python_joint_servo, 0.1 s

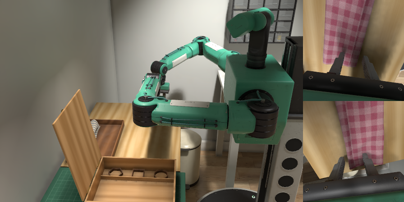R joints 94 69 -101 123 86 -83 -31, 474 -333 809, 2 -1 -100, 100 -8 2, 44. L joints 89 -3 -94 89 88 -86 -2, 490 -159 810, 2 0 -100, -100 6 -2, 44. Torso joints 495. Base. Camera 340 1185 1575, 10 -89 -44, -99 -10 -2
right.servo_j([1.645, 1.198, -1.758, 2.141, 1.505, -1.450, -0.548])
right.gripper.move(0.044)
left.servo_j([1.560, -0.045, -1.648, 1.546, 1.535, -1.493, -0.036])
left.gripper.move(0.044)
torso.move(0.495)
base.move(0.000, 0.000, 0.000)

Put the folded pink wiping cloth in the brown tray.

right.servo_j([1.621, 1.198, -1.768, 2.143, 1.473, -1.423, -0.546])
left.servo_j([1.542, -0.045, -1.665, 1.548, 1.508, -1.475, -0.038])
